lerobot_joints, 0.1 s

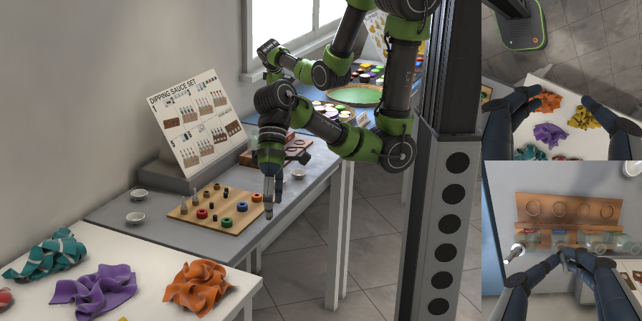R joints 57 17 80 -28 -76 -124, 330 -681 177, 4 8 -100, 37 93 9, 4, tips 0 -11 145, 12 9 146, -12 10 146. L joints 20 -4 129 -35 -100 -134, 388 398 313, 0 0 -100, 17 99 0, 59, tips 0 38 145, 12 -38 146, -12 -38 146. Torso joints 807. Base. Camera 448 1647 968, 0 -92 -40, -100 0 -1
{"right_j1.pos": 57.2, "right_j2.pos": 16.9, "right_j3.pos": 80.2, "right_j4.pos": -28.5, "right_j5.pos": -76.4, "right_j6.pos": -123.6, "right_grip.pos": 3, "right_thumb_x.pos": 0.0, "right_thumb_y.pos": -10.8, "right_thumb_z.pos": 145.1, "right_index_x.pos": 11.5, "right_index_y.pos": 9.4, "right_index_z.pos": 146.0, "right_middle_x.pos": -11.5, "right_middle_y.pos": 10.4, "right_middle_z.pos": 146.3, "left_j1.pos": 20.1, "left_j2.pos": -4.1, "left_j3.pos": 128.8, "left_j4.pos": -34.6, "left_j5.pos": -99.9, "left_j6.pos": -133.6, "left_grip.pos": 47, "left_thumb_x.pos": 0.0, "left_thumb_y.pos": 38.4, "left_thumb_z.pos": 145.5, "left_index_x.pos": 11.5, "left_index_y.pos": -37.7, "left_index_z.pos": 146.5, "left_middle_x.pos": -11.5, "left_middle_y.pos": -37.7, "left_middle_z.pos": 146.5, "t1.pos": 807.4, "forward.pos": 0.0, "left.pos": 0.0, "turn_left.pos": 0.0}

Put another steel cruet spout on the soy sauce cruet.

{"right_j1.pos": 57.3, "right_j2.pos": 16.5, "right_j3.pos": 80.7, "right_j4.pos": -28.4, "right_j5.pos": -76.5, "right_j6.pos": -123.8, "right_grip.pos": 0, "right_thumb_x.pos": 0.0, "right_thumb_y.pos": -7.0, "right_thumb_z.pos": 143.8, "right_index_x.pos": 11.5, "right_index_y.pos": 7.4, "right_index_z.pos": 145.2, "right_middle_x.pos": -11.5, "right_middle_y.pos": 6.0, "right_middle_z.pos": 144.8, "left_j1.pos": 20.1, "left_j2.pos": -4.2, "left_j3.pos": 128.8, "left_j4.pos": -34.7, "left_j5.pos": -99.9, "left_j6.pos": -133.6, "left_grip.pos": 47, "left_thumb_x.pos": 0.0, "left_thumb_y.pos": 38.4, "left_thumb_z.pos": 145.2, "left_index_x.pos": 11.5, "left_index_y.pos": -38.0, "left_index_z.pos": 146.6, "left_middle_x.pos": -11.5, "left_middle_y.pos": -38.0, "left_middle_z.pos": 146.6, "t1.pos": 807.4, "forward.pos": 0.0, "left.pos": 0.1, "turn_left.pos": 0.0}
